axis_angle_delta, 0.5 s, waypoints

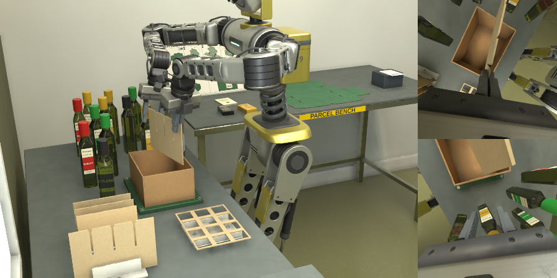R 385 -102 957, 21 0 -98, 98 3 21, 42. L 358 142 1002, 9 -30 -95, -96 -28 0, 2. Base. Camera 714 1587 1522, -28 -89 -35, -95 31 -3

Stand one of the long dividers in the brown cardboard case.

right position: 0.0 0.1 0.0; rotation: -0.07 -0.47 0.88 0.2
left position: 1.0 0.3 -6.8; rotation: 0.00 -0.04 -1.00 8.5; gripper: 0.0
base: 0.0 0.0 0.0
